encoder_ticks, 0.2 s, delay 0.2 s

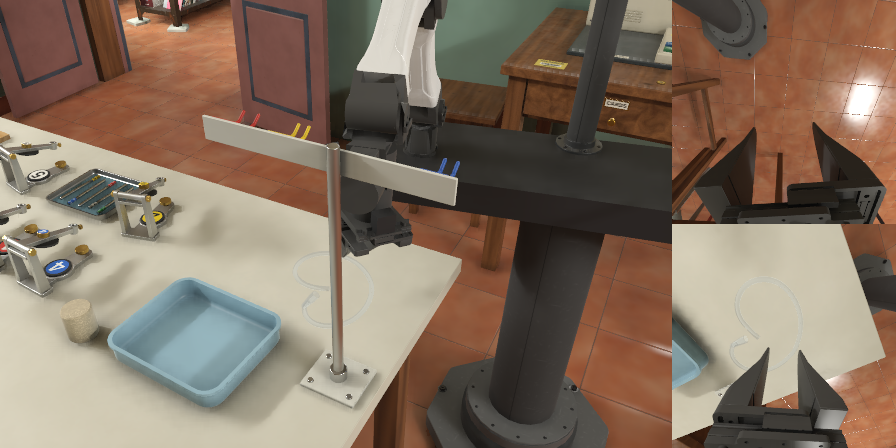R joints 1 28 94 56 92 -40, 421 -331 869, 4 -4 -100, -65 76 -6, 38. L joints 0 29 91 62 91 0, 398 299 880, -3 1 -100, 2 100 1, 75. Camera 1143 -117 1437, -78 -26 -57, -31 95 -2
2056,2370,3116,2680,3100,1595,38,2054,2373,3084,2754,3078,2044,75

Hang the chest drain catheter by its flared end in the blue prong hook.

2056,2385,3119,2650,3126,1283,38,2054,2373,3084,2754,3078,2044,75
